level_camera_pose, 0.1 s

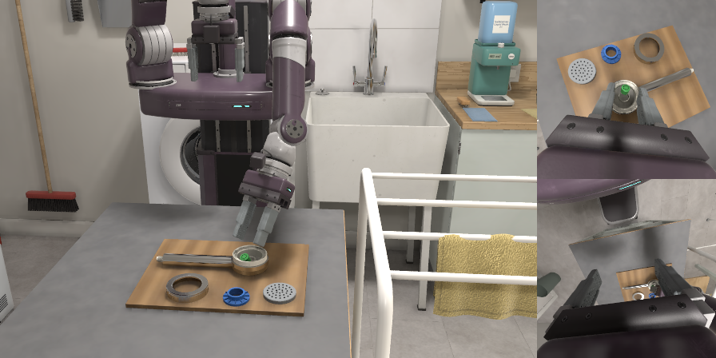R -121 238 1246, 0 100 0, 99 0 -11, 94. L -43 493 948, -35 81 -48, -81 -1 59, 40. Base. Camera 574, 0 37 93, 100 1 0
R470560562500600500599500489094 L489623487465581452419499559040 B500500500

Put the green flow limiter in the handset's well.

L489624486465581452419500559036
